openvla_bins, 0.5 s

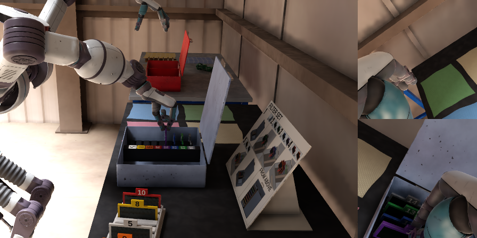R -52 29 1602, 4 94 34, 99 0 -12, 0, tips 21 48 153, 25 68 156, 9 56 79. L -136 -455 2015, -3 94 34, -100 -2 -4, 119, tips 21 13 152, 30 -130 154, 6 -130 154. Base. Camera 1535, 3 -94 -34

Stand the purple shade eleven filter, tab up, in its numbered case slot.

130 137 131 129 132 127 1 128 128 128 128 128 128 128 128 128 128 128 128 128 128 128 255 128 128 128 128 128 128 128 128 128 128 128 128
